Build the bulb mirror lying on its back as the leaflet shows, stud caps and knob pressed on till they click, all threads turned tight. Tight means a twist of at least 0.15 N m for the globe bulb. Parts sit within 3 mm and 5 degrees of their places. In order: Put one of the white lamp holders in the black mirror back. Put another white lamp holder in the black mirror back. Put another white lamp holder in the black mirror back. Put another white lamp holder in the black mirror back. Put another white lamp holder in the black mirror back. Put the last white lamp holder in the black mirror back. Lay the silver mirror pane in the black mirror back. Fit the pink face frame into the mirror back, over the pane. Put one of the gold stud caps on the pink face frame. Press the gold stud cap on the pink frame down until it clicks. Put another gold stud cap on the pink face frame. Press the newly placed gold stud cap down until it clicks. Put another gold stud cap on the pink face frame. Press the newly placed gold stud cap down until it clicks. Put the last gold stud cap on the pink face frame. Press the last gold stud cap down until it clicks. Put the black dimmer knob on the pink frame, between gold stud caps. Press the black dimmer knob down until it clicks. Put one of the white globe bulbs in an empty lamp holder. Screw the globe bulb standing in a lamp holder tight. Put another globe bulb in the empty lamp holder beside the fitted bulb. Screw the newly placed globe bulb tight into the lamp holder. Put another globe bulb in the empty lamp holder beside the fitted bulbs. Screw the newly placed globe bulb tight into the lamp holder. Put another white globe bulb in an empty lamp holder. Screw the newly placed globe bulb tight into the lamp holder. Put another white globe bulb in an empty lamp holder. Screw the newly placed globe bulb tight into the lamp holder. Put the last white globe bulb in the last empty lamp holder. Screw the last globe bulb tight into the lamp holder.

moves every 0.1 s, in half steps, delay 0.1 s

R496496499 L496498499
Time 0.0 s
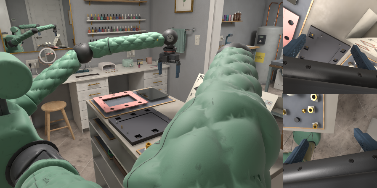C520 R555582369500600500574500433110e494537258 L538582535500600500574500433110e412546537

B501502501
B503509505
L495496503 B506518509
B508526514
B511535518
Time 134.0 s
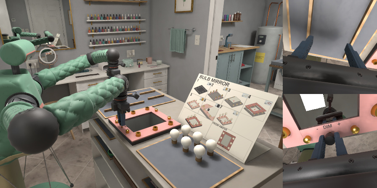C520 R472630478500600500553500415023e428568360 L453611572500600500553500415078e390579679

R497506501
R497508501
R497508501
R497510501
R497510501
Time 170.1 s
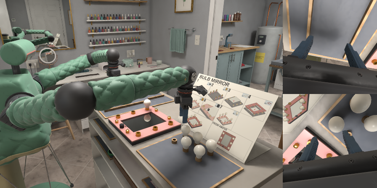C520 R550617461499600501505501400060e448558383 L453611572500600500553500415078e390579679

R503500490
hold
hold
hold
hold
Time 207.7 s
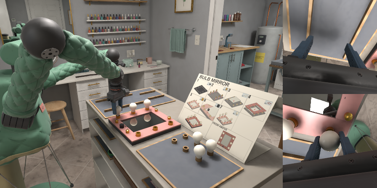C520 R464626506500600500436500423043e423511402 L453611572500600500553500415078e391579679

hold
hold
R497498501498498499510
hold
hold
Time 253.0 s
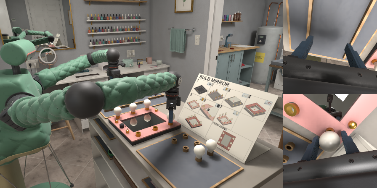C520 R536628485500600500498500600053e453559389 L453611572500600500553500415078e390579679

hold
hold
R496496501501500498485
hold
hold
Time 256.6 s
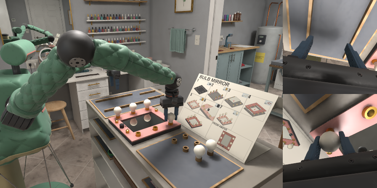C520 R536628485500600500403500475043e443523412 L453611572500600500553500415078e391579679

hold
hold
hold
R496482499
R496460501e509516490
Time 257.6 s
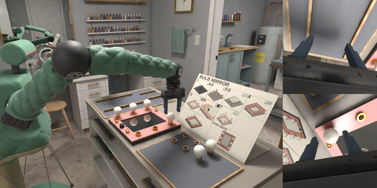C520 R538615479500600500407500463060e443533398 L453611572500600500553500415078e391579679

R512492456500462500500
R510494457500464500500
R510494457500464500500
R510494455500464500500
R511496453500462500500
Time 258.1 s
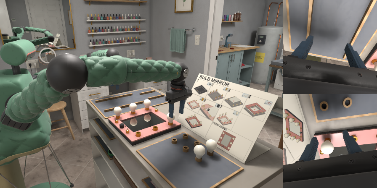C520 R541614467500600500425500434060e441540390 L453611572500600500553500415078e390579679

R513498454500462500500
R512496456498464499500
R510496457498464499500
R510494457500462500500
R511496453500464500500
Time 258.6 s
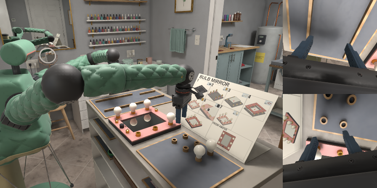C520 R545614455500600500452500412060e440545383 L453611572500600500553500415078e390579679

R510494455500464500500
R510496455500464500500
R510494455501462498500
R510496455499464497500
R510496455498464499500
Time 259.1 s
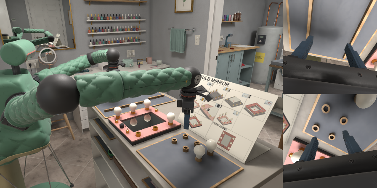C520 R548614442500600500484500401060e438551377 L453611572500600500553500415078e390579679

R512494458500464500500
R512494456500464500500
R510496455500464500500
R510494455500462500500
R510494455498462499500
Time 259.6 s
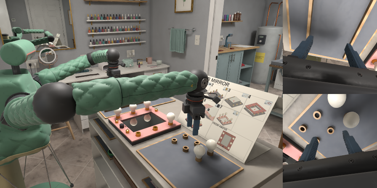C520 R552613430500600501518501402060e437555374 L453611572500600500553500415078e390579679

R510496455498464499500
R510498457500464500500
R509502459500466500500
R508512463500470500500
R504522474498478499500
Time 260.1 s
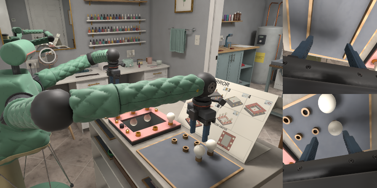C520 R555615419500600500548501412060e437559371 L453611572500600500553500415078e390579679

R502520486498488499500
R499508496
hold
R496496501501500498500
hold
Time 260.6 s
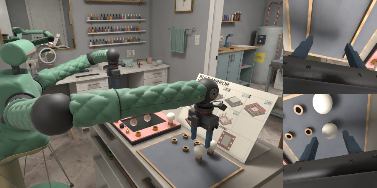C520 R556618417500600500553500415060e437561370 L453611572500600500553500415078e390579679

hold
R497514501
R497534501e520516511
R497544501e520522509
R497544501
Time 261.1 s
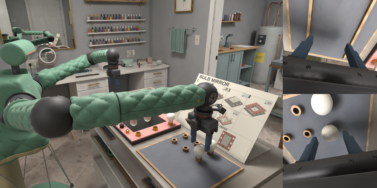C520 R556625417500600500553500415060e437564370 L453611572500600500553500415078e390579679

R497536501
R496528501500500500478
R496514501
hold
hold
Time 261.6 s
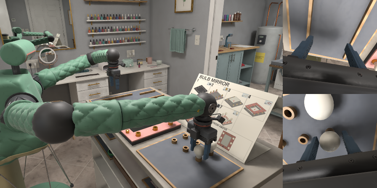C520 R556632417500600500553500415044e438566369 L453611572500600500553500415078e390579679

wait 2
R497492501
R497472503
R491454508
R471454533
R452468558500492500500
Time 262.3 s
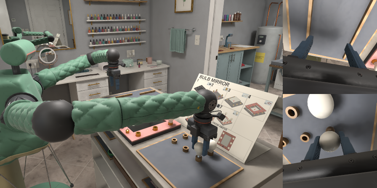C520 R555626418500600500553500415043e437564369 L453611572500600500553500415078e390579679

R444480568500456500500
R447488565499416502500
R451490562499396502500e509508505
R450490564500390500500
R448490563502390501500
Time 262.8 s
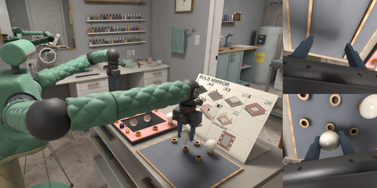C520 R542623435500600499592500461043e435564367 L453611572500600500553500415078e390579679

R448488563502390501500
R448488563500390500500
R449490561500392500500e515502513
R448490563500390500500e517504514
R451492562500394500500e518500516
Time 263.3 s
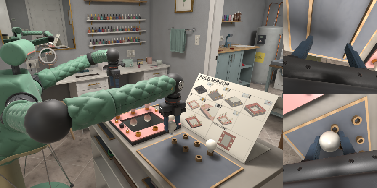C520 R530621452500600500582500557043e435565367 L453611572500600500553500415078e390579679

R450490564500390500500e519496519
R451490560500392500500e520496521
R455496555499392502500e521498519
R459500548499390502500
R472506533502392501500
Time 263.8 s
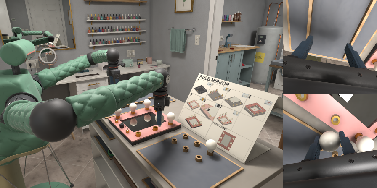C520 R518620468500600499497501600043e438564370 L453611572500600500553500415078e390579679

R481512519502398501500
R491508508500434500500
hold
R497496503
hold
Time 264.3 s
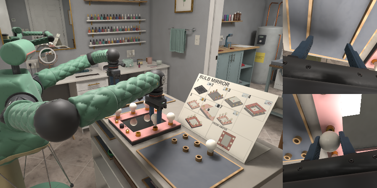C520 R515622471500600500442500581043e439565370 L453611572500600500553500415078e390579679

hold
hold
R497504501
R497510501
R497512501e512510508
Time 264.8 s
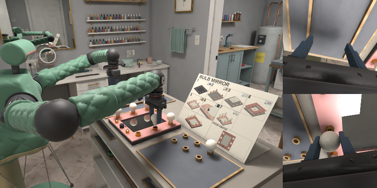C520 R515624471500600500442500582043e439565370 L453611572500600500553500415078e390579679

R497508501
R497506501
R497502501500506500500
R496500501500546500500
R496500501500588500500
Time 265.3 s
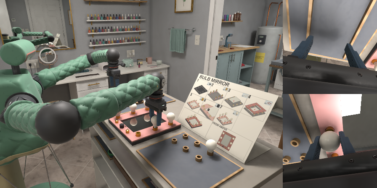C520 R515626471500600500453500588043e439566370 L453611572500600500553500415078e390579679

R497500501500612500500e506488513
R497500501500618500500
R497500501500614500500
R497500501500616500500e505486510
R496500501500614500500
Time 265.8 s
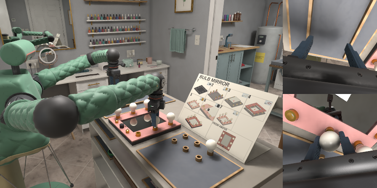C520 R515626472500600500550500586043e438563371 L453611572500600500553500415078e390579679

R496500501500618500500
R496500501500616500500e506484514
R497500501500618500500
R497500501500618500500
R497500501500614500500e507482517
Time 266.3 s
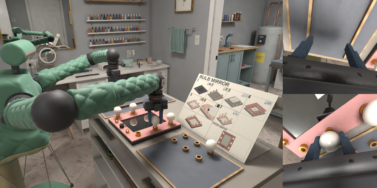C520 R515626472500600500600500499043e437558372 L453611572500600500553500415078e390579679

R496500501500616500500
R496500501500614500500
R496500501500616500500e506476519
R497500501500614500500
R497500501502614501500
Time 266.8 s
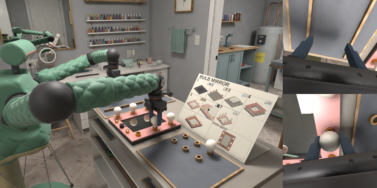C520 R515626472500600500549500413043e436552374 L453611572500600500553500415078e390579679

R497500501500614500500e505474523
R497500503500616500500
R497500501500614500500
R497500501502616501500
R497500501502614501500e502470526
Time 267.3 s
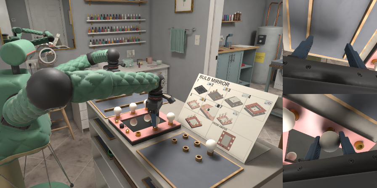C520 R515626472500600500448500414043e434544378 L453611572500600500553500415078e390579679

R497500501500614500500
R497498501500606500500
R497498501501568498500
hold
R497498501500504500500
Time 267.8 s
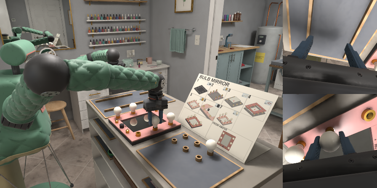C520 R515626472500600500405500469043e432537381 L453611572500600500553500415078e391579679

hold
hold
R497498501500500500510
hold
hold
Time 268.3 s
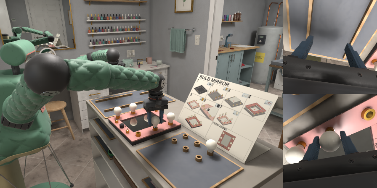C520 R515627472499600500405499470053e432537382 L453611572500600500553500415078e390579679

R496496501
R496496501499492497500
R496496501501452498500
R497496501500410500500
R498498499500392500500e525546487
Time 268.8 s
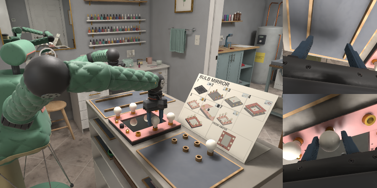C520 R515626472500600500420500440053e433540380 L453611572500600500553500415078e390579679

R498498499500388500500
R496498499500384500500
R497496501500386500500
R497494503500384500500
R497496503500386500500e519532500
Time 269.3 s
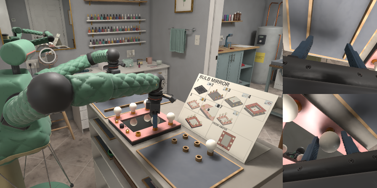C520 R515627472500600500511500401053e435549375 L453611572500600500553500415078e390579679

R497496501500386500500
R498498499500386500500
R496496499500384500500
R496496501501386498500e516524501
R497496501501386498500
